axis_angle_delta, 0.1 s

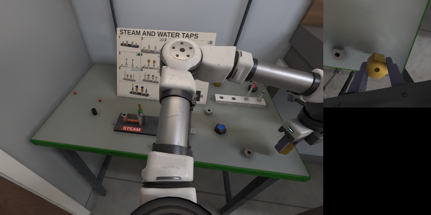R 572 -342 65, 0 0 -100, 40 -91 0, 36. Base. Head 8 46. Camera 250 11 516, 69 10 -72, 15 -99 0

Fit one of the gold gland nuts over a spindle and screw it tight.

position: 0.7 4.5 3.1; rotation: 0.01 0.00 1.00 2.7; gripper: 2.6
base: 0.0 0.0 0.0
